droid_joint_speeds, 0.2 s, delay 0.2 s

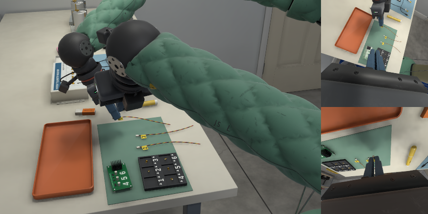R joints 109 36 -122 85 -53 85 43, 815 -235 61, -39 12 -91, -11 -99 -8, 5. L joints 89 35 -78 93 111 -69 -31, 837 -11 218, 0 -62 -78, -100 -5 5, 2. Torso joints 533. Camera 959 600 571, -27 -82 -50, -95 32 0

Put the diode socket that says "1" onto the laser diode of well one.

[0.09, 0.07, 0.19, 0.15, -0.19, -0.14, -0.72, 1.00, 0.00, -0.01, 0.00, -0.01, 0.00, 0.00, 0.00, 1.00, -0.004]
